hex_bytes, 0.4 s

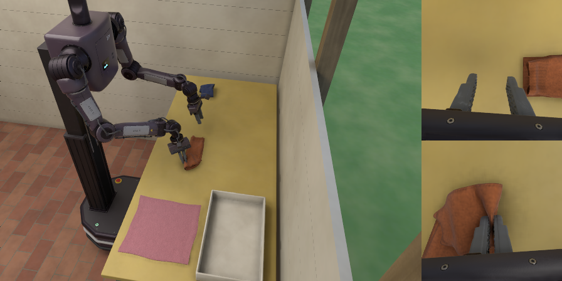R -108 1256 1207, 26 94 -21, -91 16 -39, 6. L -27 1191 1481, 29 95 -7, -22 0 -98, 40. Base. Camera 1280, 2 68 74, 100 -3 0

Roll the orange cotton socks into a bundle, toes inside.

81A79072380B7CE5ECF63803805800800800800A2F800800800
